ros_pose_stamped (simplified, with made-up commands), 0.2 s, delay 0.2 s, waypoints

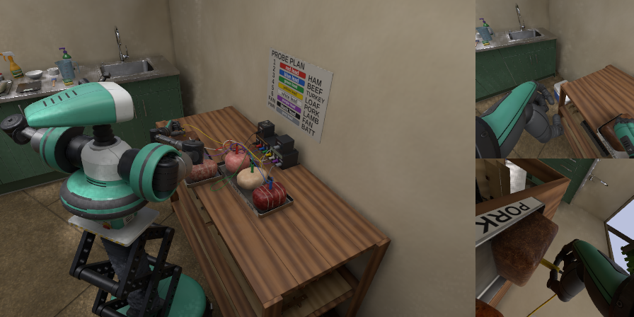R 643 92 110, 74 -64 -22, 64 77 -7, 2, tips 19 35 106, 18 57 109, 6 46 62, -10 43 56, -22 42 51. L 512 373 273, 35 -47 -81, -77 -64 4, 12, tips 17 -28 107, 17 -66 107, 7 -44 74, -10 -40 66, -21 -39 59. Base. Camera -543 -738 905, 75 32 -57, 39 -92 0
right_pose: {position: {x: 0.6430, y: 0.0925, z: 0.1097}, orientation: {x: 0.245, y: 0.741, z: -0.239, w: 0.578}}
right_gripper: {position: 0.0017}
right_thumb: {thumb_x: 0.0187, thumb_y: 0.0349, thumb_z: 0.1060}
right_index: {index_x: 0.0182, index_y: 0.0575, index_z: 0.1088}
right_middle: {middle_x: 0.0064, middle_y: 0.0457, middle_z: 0.0622}
right_ring: {ring_x: -0.0100, ring_y: 0.0430, ring_z: 0.0557}
right_little: {little_x: -0.0220, little_y: 0.0415, little_z: 0.0506}
left_pose: {position: {x: 0.5119, y: 0.3733, z: 0.2727}, orientation: {x: 0.863, y: -0.401, z: 0.269, w: 0.148}}
left_gripper: {position: 0.0116}
left_thumb: {thumb_x: 0.0173, thumb_y: -0.0281, thumb_z: 0.1065}
left_index: {index_x: 0.0174, index_y: -0.0660, index_z: 0.1075}
left_middle: {middle_x: 0.0066, middle_y: -0.0435, middle_z: 0.0737}
left_ring: {ring_x: -0.0100, ring_y: -0.0405, ring_z: 0.0661}
left_little: {little_x: -0.0210, little_y: -0.0393, little_z: 0.0593}
base: {forward: 0.0000, left: 0.0000, turn_left: 0.000}

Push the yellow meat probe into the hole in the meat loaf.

right_pose: {position: {x: 0.6090, y: 0.1216, z: 0.1497}, orientation: {x: 0.245, y: 0.740, z: -0.239, w: 0.580}}
right_gripper: {position: 0.0098}
right_thumb: {thumb_x: 0.0177, thumb_y: 0.0273, thumb_z: 0.1077}
right_index: {index_x: 0.0174, index_y: 0.0656, index_z: 0.1081}
right_middle: {middle_x: 0.0065, middle_y: 0.0447, middle_z: 0.0672}
right_ring: {ring_x: -0.0099, ring_y: 0.0410, ring_z: 0.0597}
right_little: {little_x: -0.0220, little_y: 0.0406, little_z: 0.0546}
left_pose: {position: {x: 0.5120, y: 0.3721, z: 0.2735}, orientation: {x: 0.863, y: -0.401, z: 0.269, w: 0.147}}
left_gripper: {position: 0.0119}
left_thumb: {thumb_x: 0.0173, thumb_y: -0.0276, thumb_z: 0.1064}
left_index: {index_x: 0.0169, index_y: -0.0662, index_z: 0.1074}
left_middle: {middle_x: 0.0066, middle_y: -0.0436, middle_z: 0.0734}
left_ring: {ring_x: -0.0100, ring_y: -0.0404, ring_z: 0.0661}
left_little: {little_x: -0.0217, little_y: -0.0395, little_z: 0.0586}
